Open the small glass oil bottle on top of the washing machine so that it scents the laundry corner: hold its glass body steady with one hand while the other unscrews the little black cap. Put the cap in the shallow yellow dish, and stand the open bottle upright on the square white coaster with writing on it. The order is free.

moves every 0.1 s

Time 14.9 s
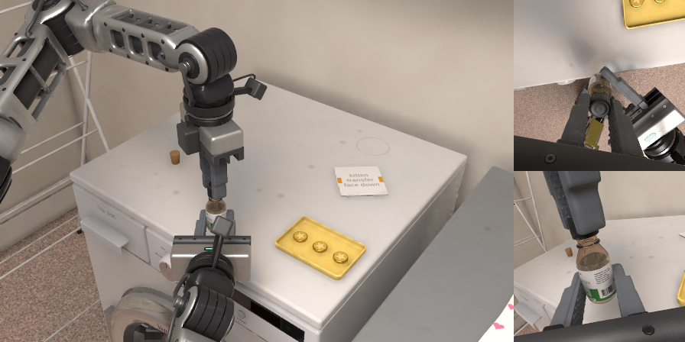C536 R485646421502509600600500498030e459663303 L484631417500600501556501417023e426581459

L501499500499447499500
L501498500499447499500
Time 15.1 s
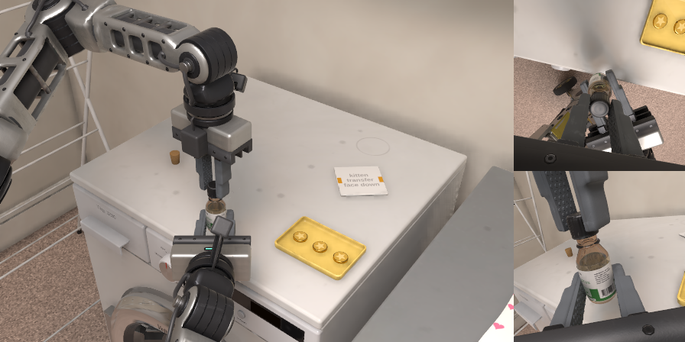C536 R484646422502509600600500498030e459663303 L484631417499600501584501445023e426581459

L501498500499447499500
L501499500499447499500
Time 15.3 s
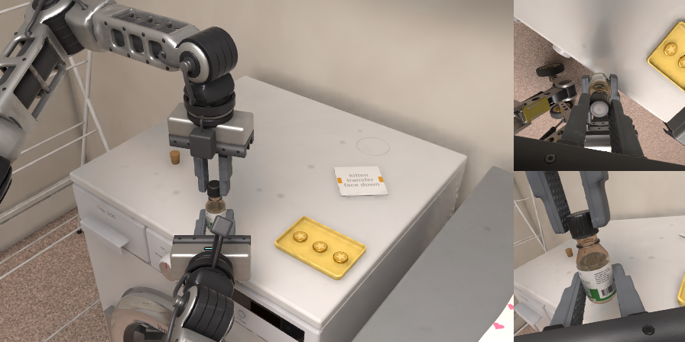C536 R484646422502509600600500498030e459663303 L484631417499600501598501482023e426580459

L501499500500450499500
L500497500500468499500
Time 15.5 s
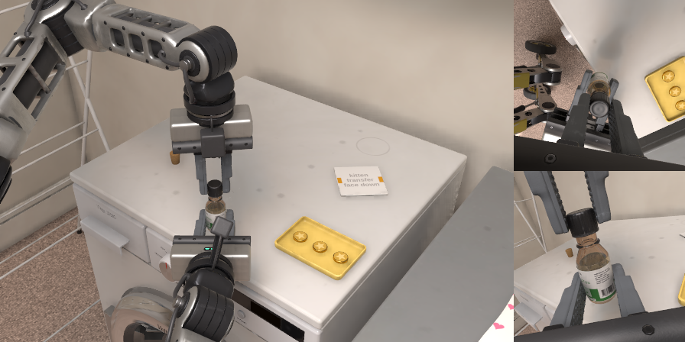C536 R484646422502509600600500498030e459664303 L484631417500600500598500520023e426580459

L500495500
L500496500
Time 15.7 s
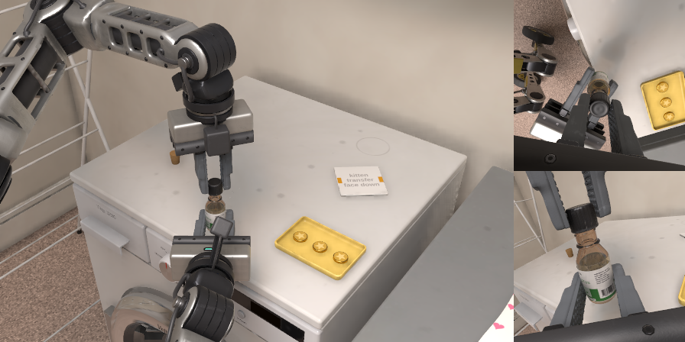C536 R484646422501509600600500499030e459664303 L484630417501600500596499530023e425580459

hold
hold
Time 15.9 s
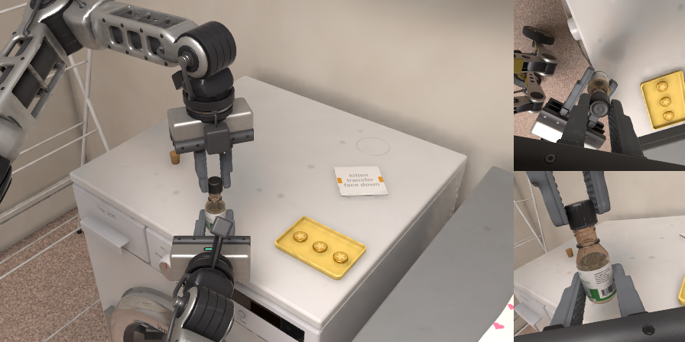C536 R484646422502509600600500498030e459664303 L484629417500600500596500529023e425580459

hold
L500498500
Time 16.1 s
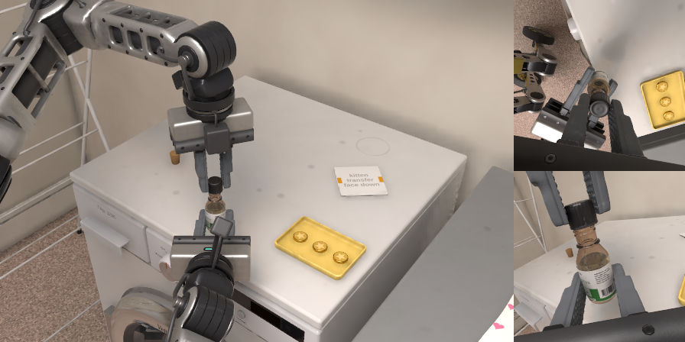C536 R484646422502509600600500498030e459664303 L484629417500600500596500529023e425580459

L501495500
L505490500
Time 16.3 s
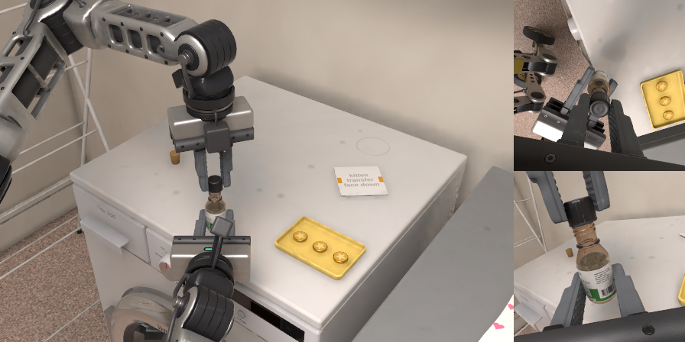C536 R484646422502509600600500498030e459664303 L485628417500600500596500529023e425580459

L512489501500503500500
L522502502500513500500
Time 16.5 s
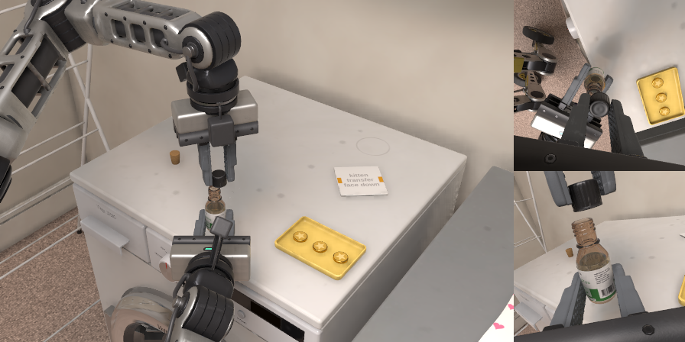C536 R484646422502509600600500498030e459664303 L487626418500600500596500528023e427578458

L532518502500523500500e523495491
L534526503500528500500e525498490
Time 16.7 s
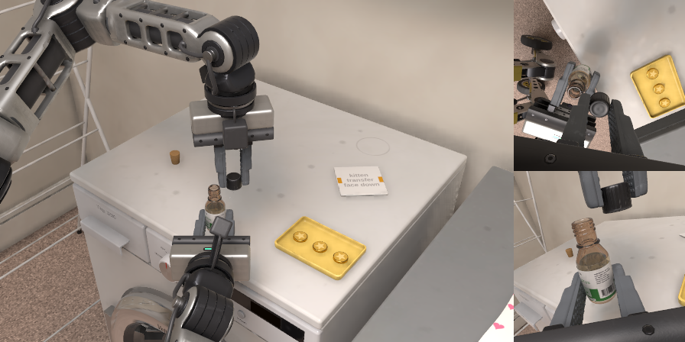C536 R484646422502509600600500498030e459664303 L494629418500600500599500511023e432577456

L531526502501531500500
L529525502500532499500
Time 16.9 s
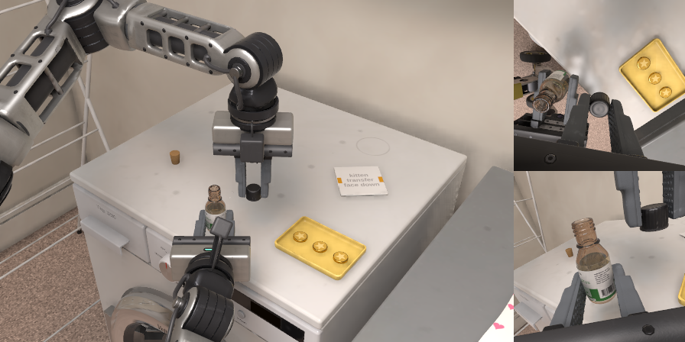C536 R484646422502509600600500498030e459664303 L500635419499600500599501488023e438577453

L529524502500532499500
L529527502500532499500
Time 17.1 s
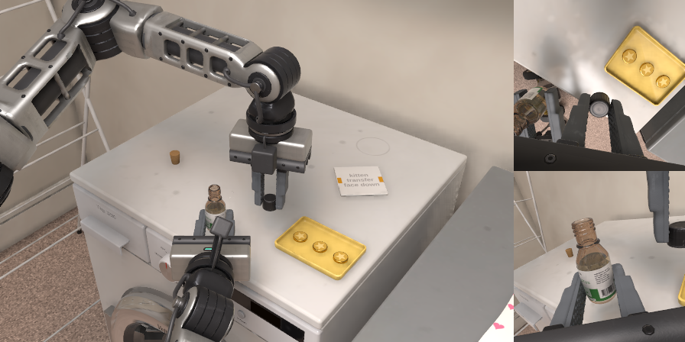C536 R484646422502509600600500498030e459664303 L507640419500600500594500465023e443579452

L529530502500531499500
L526535502500524500500
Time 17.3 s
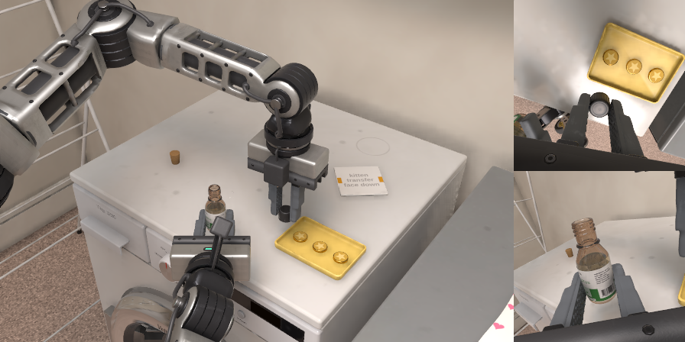C536 R484646422502509600600500498030e459664303 L513647419500600500583500444023e448582449

L521539502500516500500
L513534502500508499500
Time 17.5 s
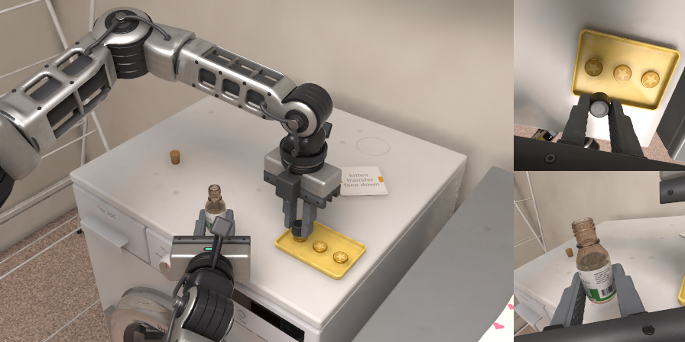C536 R484646422502509600600500498030e459664303 L518655420499600500575501434023e453585447

L505524501e505506498
L500514500
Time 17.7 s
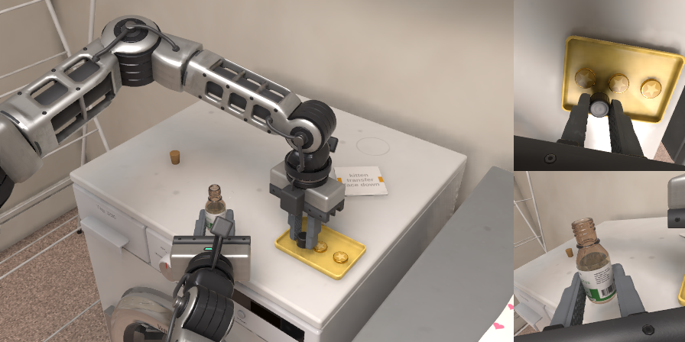C536 R484646422502509600600500498030e459664303 L519661420500600500574500432023e454587447

L500508500
L500504500
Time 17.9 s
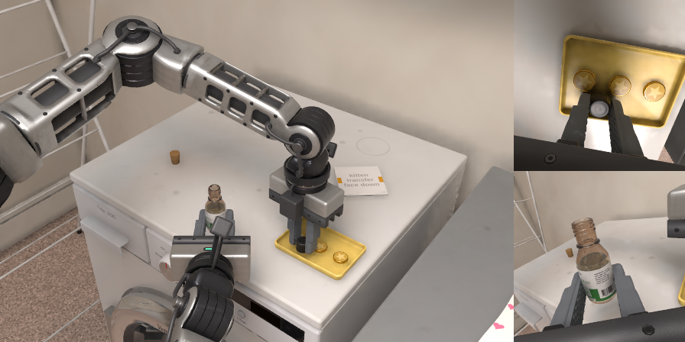C536 R484646422502509600600500498030e459664303 L519662420500600500574500432023e455588447

L500501500
R500500500
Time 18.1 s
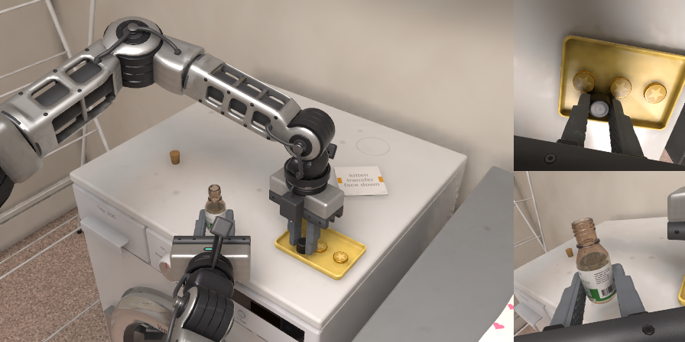C536 R484646422502509600600500498030e459664303 L519663420500600500574500432023e455588447

hold
L500500500500500500512
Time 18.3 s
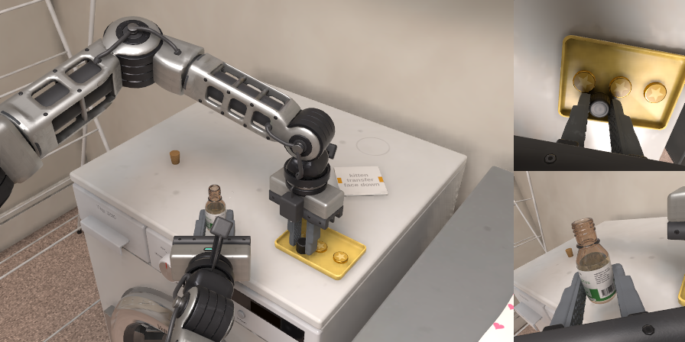C536 R484646422502509600600500498030e459664303 L519663420500600500574500432023e455588447

hold
hold
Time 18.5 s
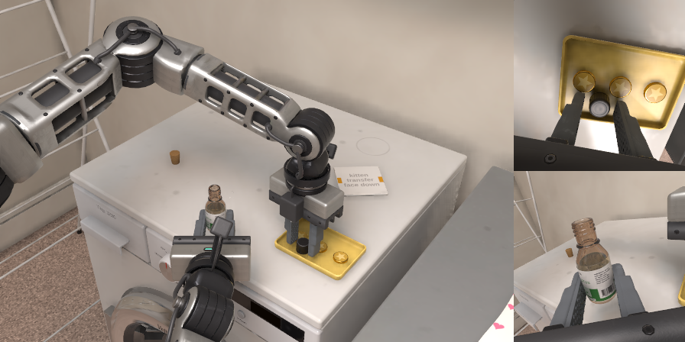C536 R484646422502509600600500498030e459664303 L519663420500600500574500432035e455588447

hold
L500499500
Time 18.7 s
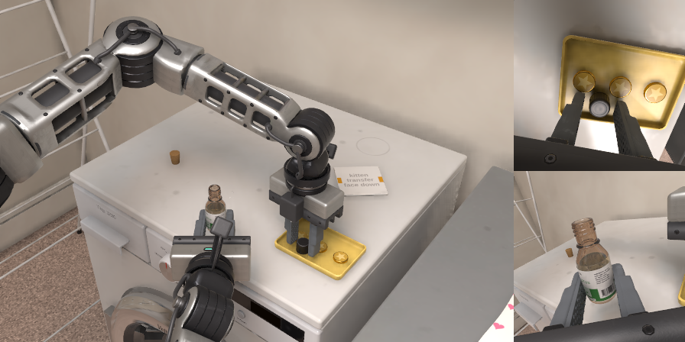C536 R484646422502509600600500498030e459664303 L519663420500600500574500432035e455588447

L500496500
L500491500
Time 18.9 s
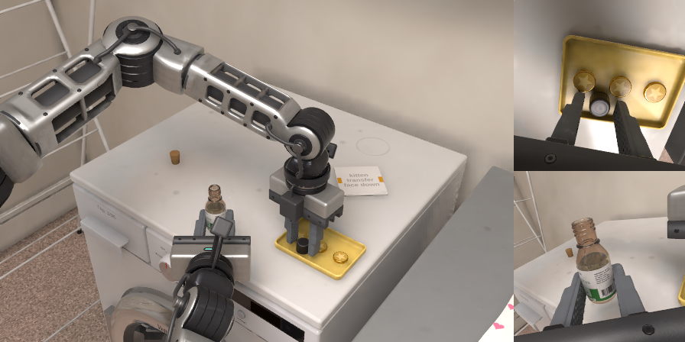C536 R484646422502509600600500498030e459664303 L519662420500600500574500432035e455587447

L500481500
L500469500
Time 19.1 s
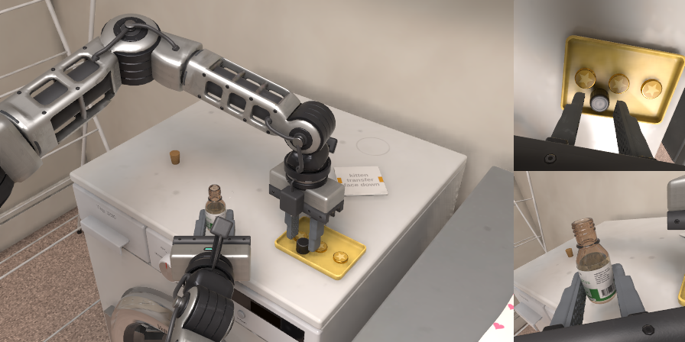C536 R484646422502509600600500498030e459664303 L519658420500600500574500432035e454586447

L500459500501502499500
L500452500501505497505
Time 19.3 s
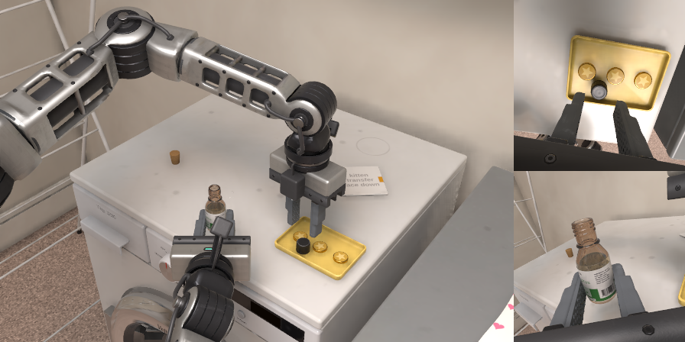C536 R484646422502509600600500499030e459664303 L519650420501600500573499432035e453583447

L499449500502508495500
L497449500503510494509
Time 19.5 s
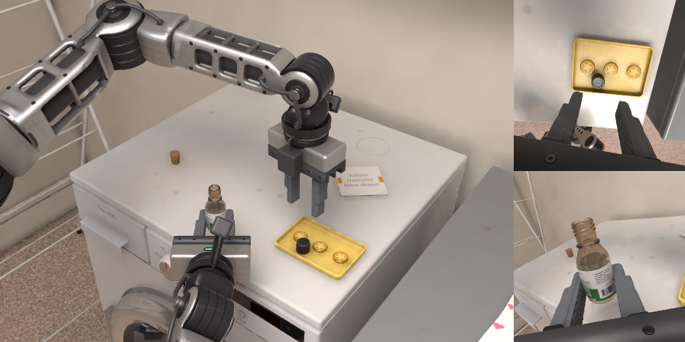C536 R484646422501509600600500499030e459664303 L519639420505600501569498427040e450580447

L487454499504512494500e479483506
L475462498505513493509e471487511
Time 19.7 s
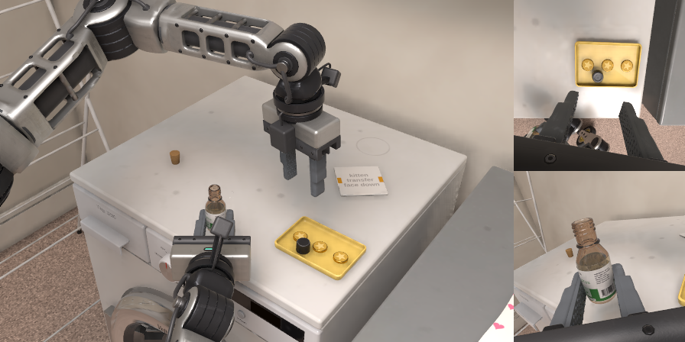C536 R484646422501509600600500499030e459664303 L517628420510599504562496422049e446576449

L462474496505513493500e465497517
L455486494505513493500e461506520
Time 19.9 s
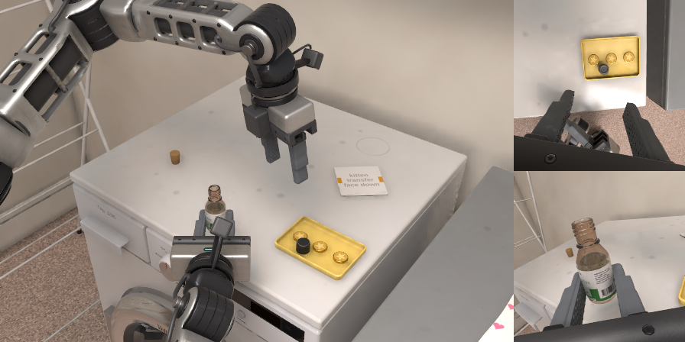C536 R484646422501509600600500499030e459664303 L509622419516598506554496416058e438575452

L452494494505512493500
L451497494505511494500
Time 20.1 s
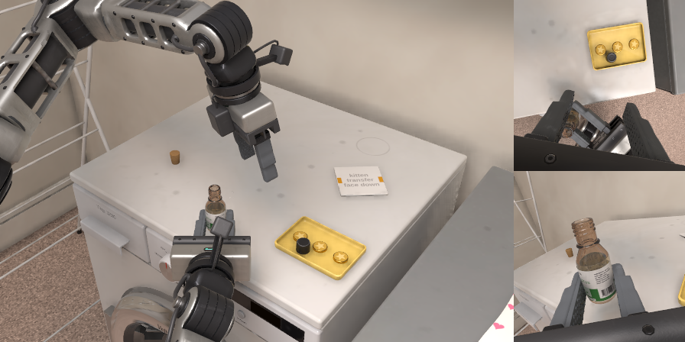C536 R484646422501509600600500499030e459664303 L499620418523597508545497411058e429578457

L451500494504509496500
L455504495504507497500
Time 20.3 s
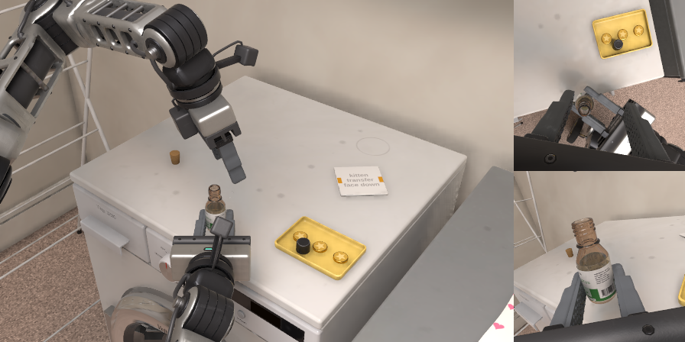C536 R484646422501509600600500499030e459664303 L488620416528596510538498408058e422582460

L471510497502504498500
L488514499500502500500
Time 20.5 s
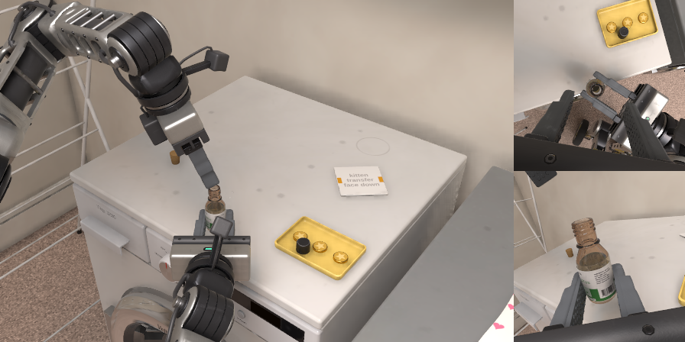C536 R484646422501509600600500499030e459664303 L481621416530595511535499406058e417586462

L497511500
L499504500500500501500
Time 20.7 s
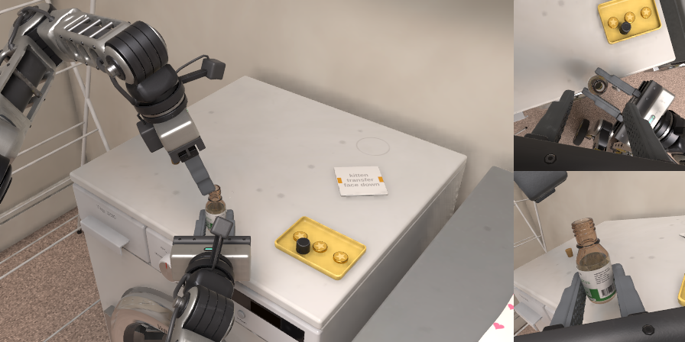C536 R484646422502509600600500498030e459664303 L480624416530595510534499406058e417588462

hold
hold
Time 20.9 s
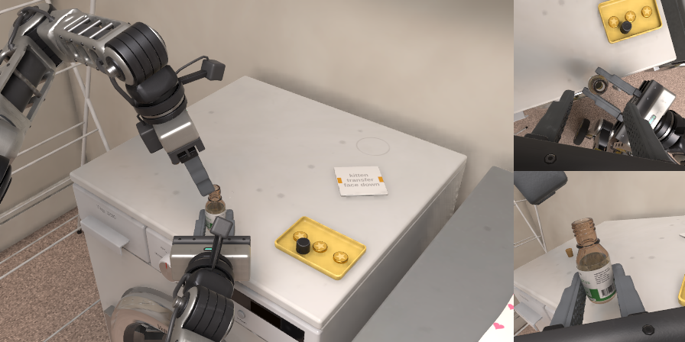C536 R484646422502509600600500498030e459664303 L480624416530595510534500406058e417588462

L502506501
L504513501500500500497
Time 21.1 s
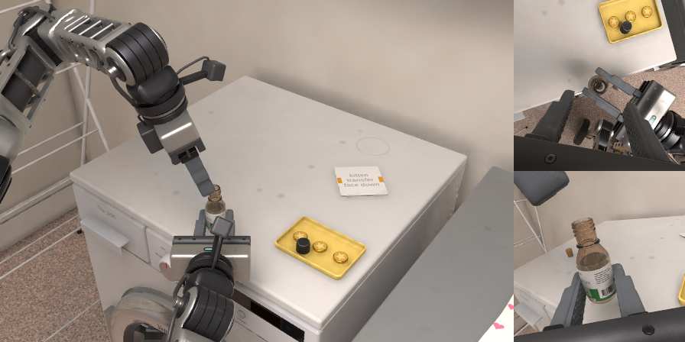C536 R484646422502509600600500498030e459664303 L480625416529595510535500406058e417588462

L507522502
L509529504
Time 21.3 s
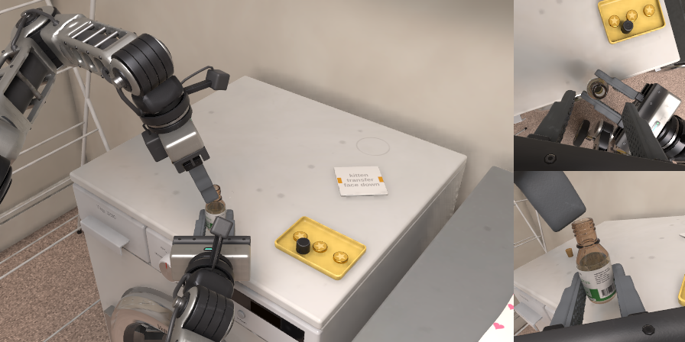C536 R484646422502509600600500498030e459664303 L482630416529595510534500406055e417590463

L509529504e500504501
L507524503
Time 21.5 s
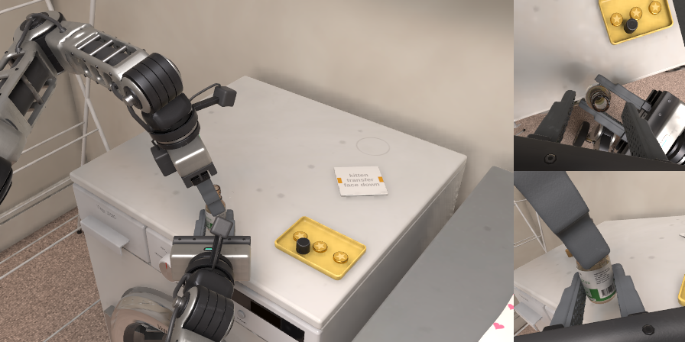C536 R484646422502509600600500498030e459664303 L484636417529595510535500406055e417591463

L505515501
L503509501500500500497
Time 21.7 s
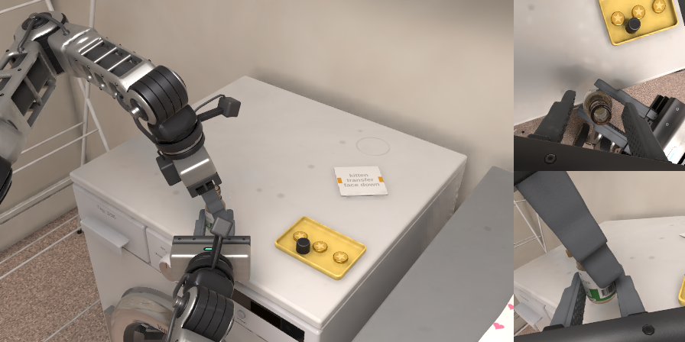C536 R484646422502509600600500498030e459664303 L485640417529595510534500406055e418591463

hold
hold
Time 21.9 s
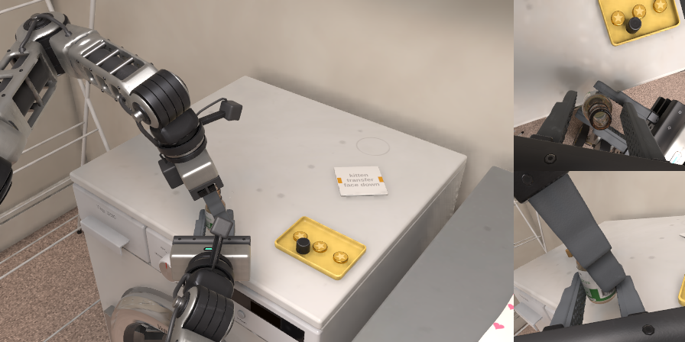C536 R484646422502509600600500498030e459664303 L485641418529595510534500406052e418591463

L500500500500500500460
L500500500500500500460
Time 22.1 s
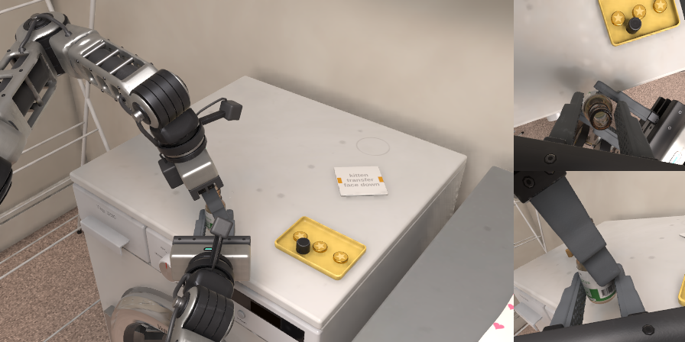C536 R485646421502509600600500498030e459664303 L485641418529595511534500406032e418591463

L500500499500500500490
L500500499500500500490
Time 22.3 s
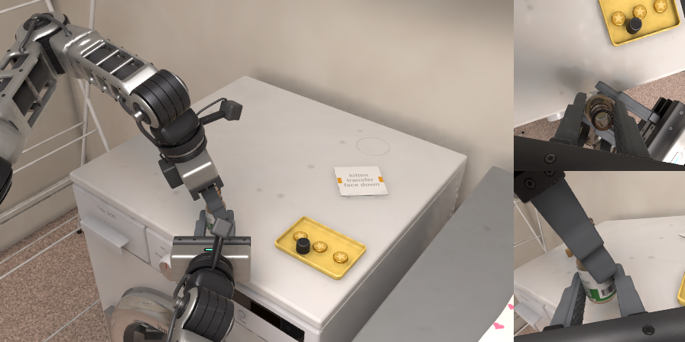C536 R484646421502508600600500498030e459664302 L485641418529595511535500406031e418591463

L500500499500500500490
hold
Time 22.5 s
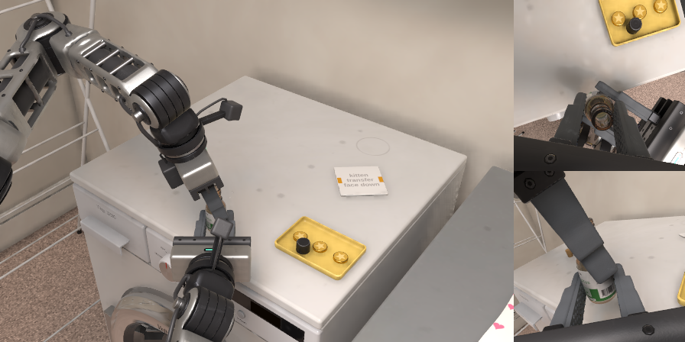C536 R484646421502508600600500498030e459664302 L485641418529595511535500406031e418591463

hold
hold
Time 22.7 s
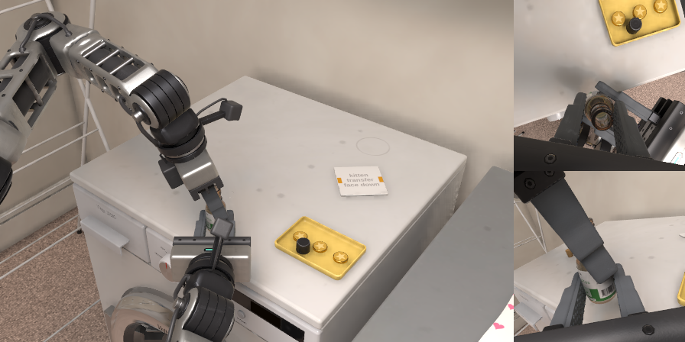C536 R484646421502508600600500498030e459664302 L485641418529595511535500406031e418591463

hold
R500500501499500500526
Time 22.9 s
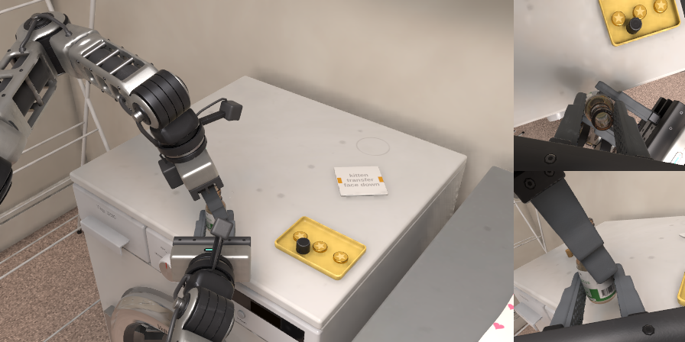C536 R484646421502508600600500498030e459664302 L485641418529595511535500406031e418591463

hold
hold
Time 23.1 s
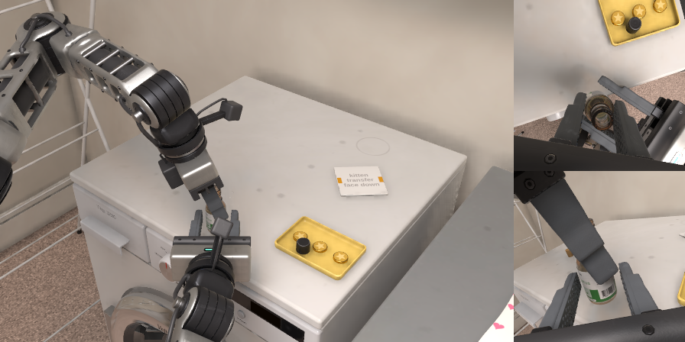C536 R484646421502509600600500498057e459664303 L485641417529595510535500406031e418591463

R500500500500500500500
R500500498
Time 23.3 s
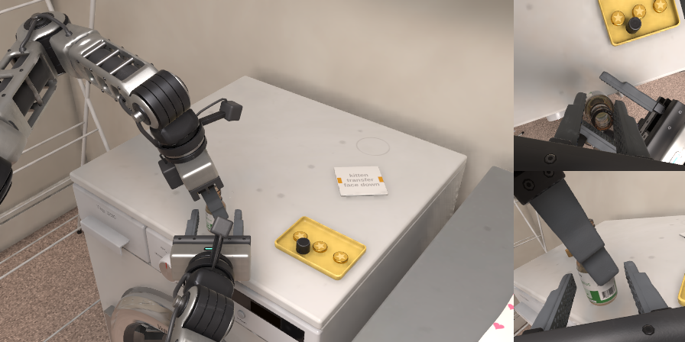C536 R484646422501509600600500499056e459664303 L485641417529595511535500406031e418591463

R500500494
R500498484 L503500503
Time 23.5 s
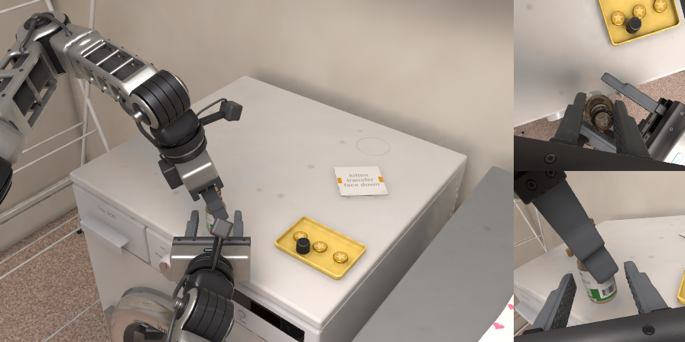C536 R484646420501509600600500499056e459664302 L485641417529595511534500406031e418591463

R500496471 L510500508
R500494460 L521501516
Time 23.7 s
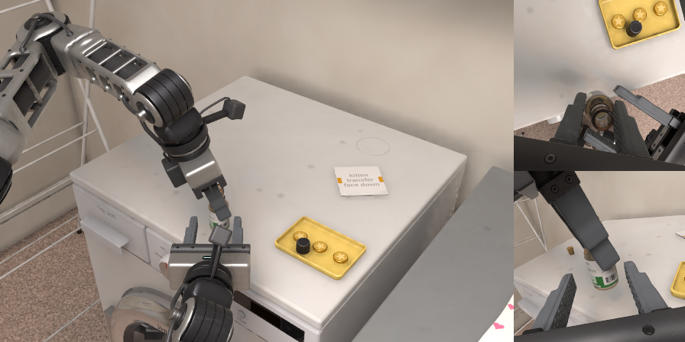C536 R484645414502509600600500498056e459666297 L487641419529595511535500406031e419591463

R499492454 L533502524500499500500
R499491458 L540503530500498500500
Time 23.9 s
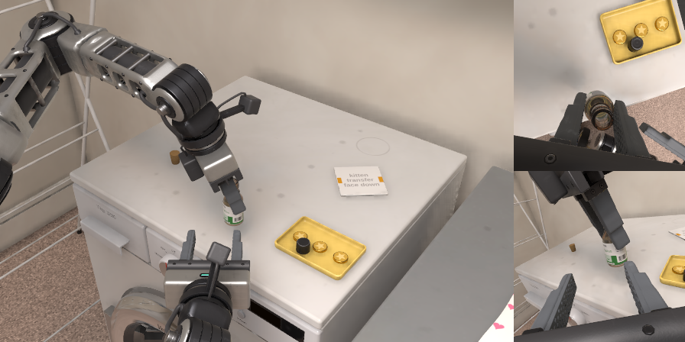C536 R484643404502509600600500498056e459668289 L494642424529595511535500406031e421590462

R500492469 L542503532500497499500
R500495482 L543503533500496499500
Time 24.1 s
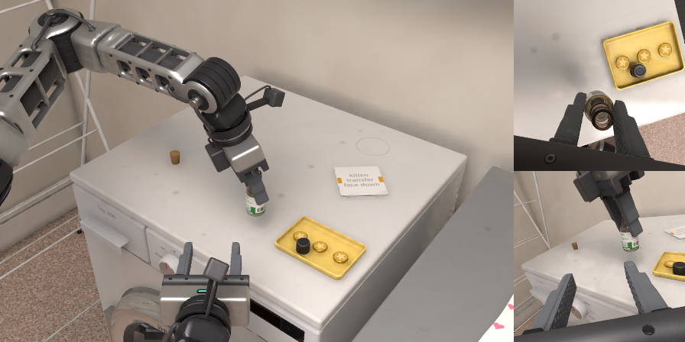C536 R484641397502509600600500498056e459668283 L503642431528595511537500407031e425589461

L543503533500496499500
L543503533501496499500
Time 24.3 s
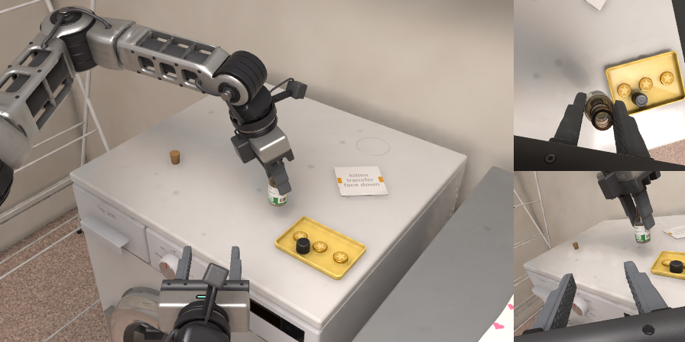C536 R484641395502509600600500498056e459668281 L512643438528595512540499408031e430588460

R499500500 L543502533501496499500
L544502533500496499500
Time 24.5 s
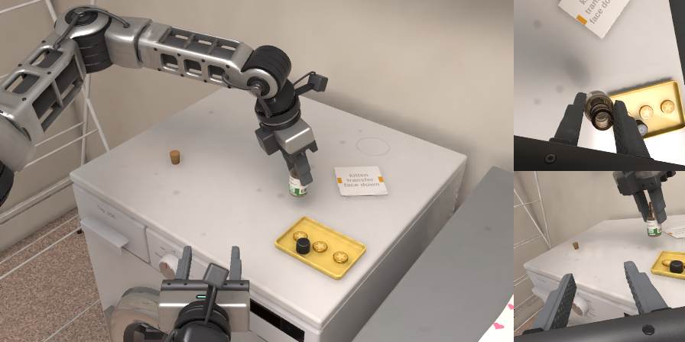C536 R484641395502509600600500498056e459668281 L522644446528595513543500410031e437587457

L544502533500496500500
L542503532500496500500
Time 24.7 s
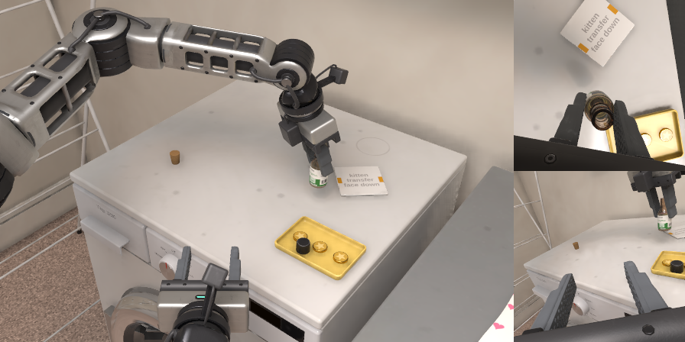C536 R484641395502509600600500498056e458668281 L531645453527595513546500411031e445587453

L540504530501497499500
L536506527501498499500
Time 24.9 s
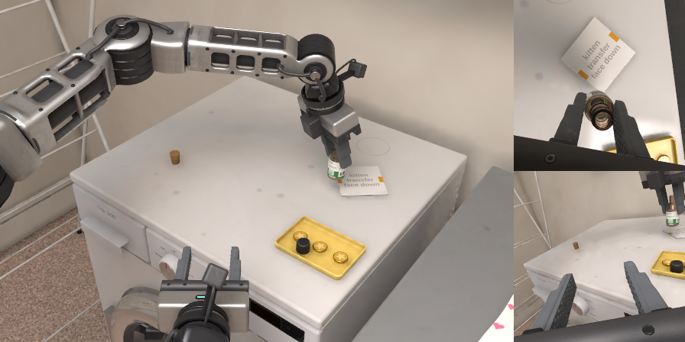C536 R484641395502509600600500498056e458668281 L540646459527595514548500412031e453589448

L530510522
L525514518
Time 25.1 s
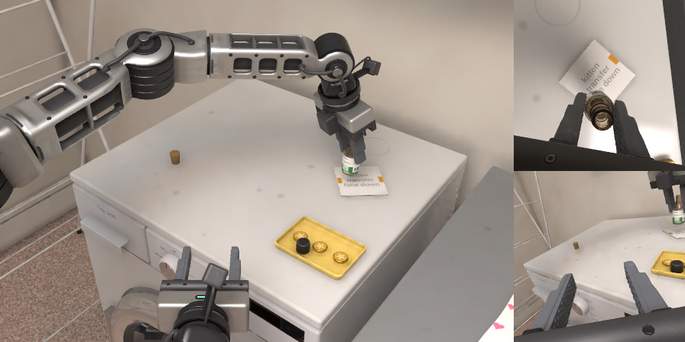C536 R484641395502509600600500498056e458668281 L546648464526595514549500413031e461592442

L517516512
L509517506
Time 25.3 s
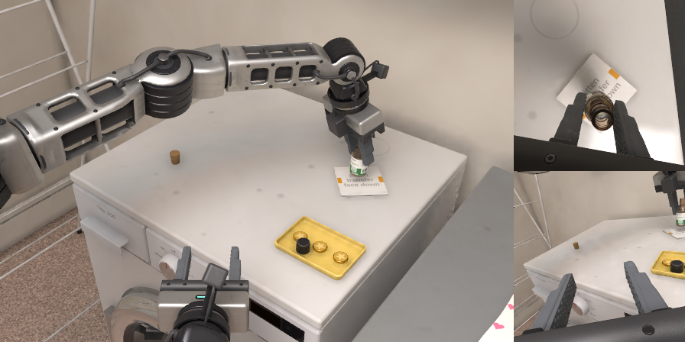C536 R484641395502509600600500498056e458668281 L550651467527595515548500413031e467597437

R500500500 L504513502
L501508500
